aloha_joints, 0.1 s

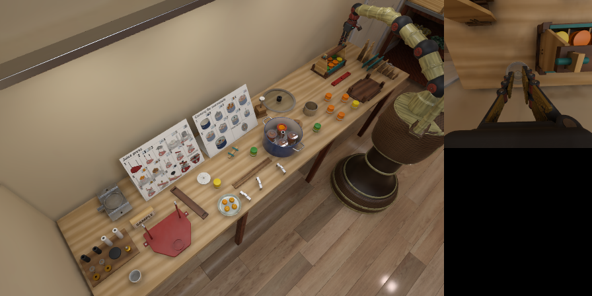R joints 26 63 10 36 1 69 -23, 785 -368 117, 1 0 -100, 7 100 0, 19. Torso joints 246. Base. Camera 53 1702 1435, 41 -40 -82, -69 -72 0
[0.458, 1.106, 0.174, 0.635, 0.010, 1.210, -0.394, 0.15, 0.246, 0.000, 0.000, 0.000]

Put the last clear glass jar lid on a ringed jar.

[0.445, 1.030, 0.156, 0.666, 0.007, 1.279, -0.344, 0.00, 0.246, 0.000, 0.000, 0.000]
